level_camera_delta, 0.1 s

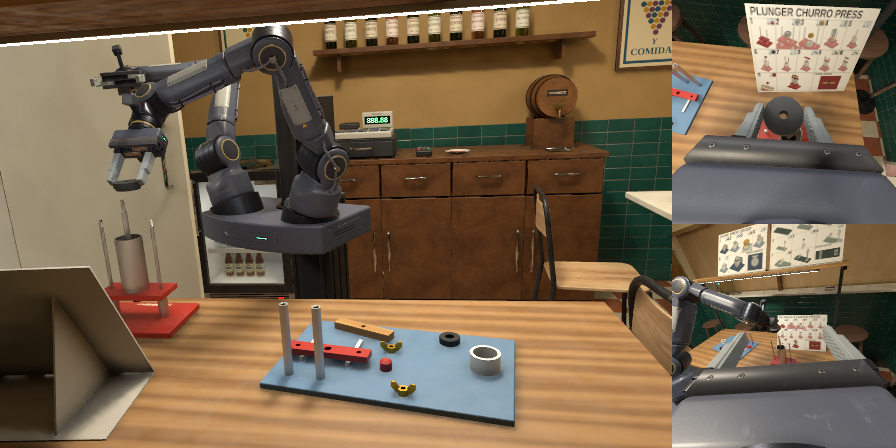R -621 -69 1494, 20 7 -98, -98 3 -20, 110. L -452 151 1066, -10 70 -71, -99 0 15, 57. Base. Camera 491, -1 25 97, 100 5 0

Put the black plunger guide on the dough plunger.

R499500500500500500500 L478509514500500500490 B500500500
